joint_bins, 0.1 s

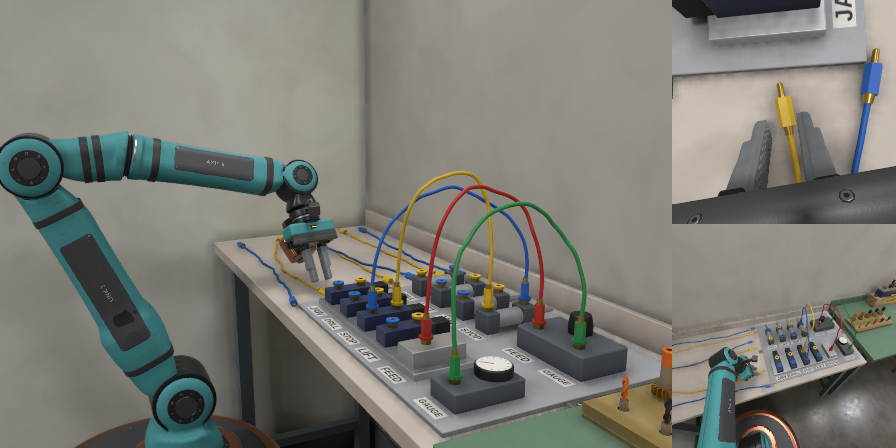R joints -23 -30 132 -28 74 -93, 385 26 42, 25 -39 -89, -84 -54 0, 24. Camera 443 -1340 453, -2 98 -21, 100 1 -2

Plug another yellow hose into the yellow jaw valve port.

131 129 130 128 125 127 56
